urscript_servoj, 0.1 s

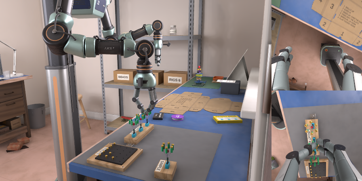R joints -13 31 101 30 -87 29, 352 -386 104, -1 0 -100, 92 -39 -1, 0, tips 0 -9 145, 12 6 146, -12 9 147. L joints 3 18 110 19 -111 96, 420 313 209, 0 0 -100, 0 -100 0, 126, tips 0 75 145, 12 -74 147, -12 -74 147. Torso joints 830. Base. Camera 383 -1301 389, -7 97 -22, 100 6 -3
servoj([-0.2241, 0.5387, 1.7649, 0.5254, -1.5189, 0.5008]) # right
rq_move(255) # right
set_thumb([0.000, -0.009, 0.145]) # right
set_index([0.012, 0.006, 0.146]) # right
set_middle([-0.012, 0.009, 0.147]) # right
servoj([0.0508, 0.3148, 1.9118, 0.3392, -1.9454, 1.6824]) # left
rq_move(0) # left
set_thumb([0.000, 0.075, 0.145]) # left
set_index([0.012, -0.074, 0.147]) # left
set_middle([-0.012, -0.074, 0.147]) # left
set_torso([0.830])
set_base([0.000, 0.000, 0.0000])

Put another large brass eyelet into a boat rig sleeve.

servoj([-0.2236, 0.5358, 1.7627, 0.5227, -1.5176, 0.4992]) # right
set_thumb([0.000, -0.008, 0.145]) # right
set_middle([-0.012, 0.007, 0.146]) # right
set_base([0.000, 0.000, 0.0001])
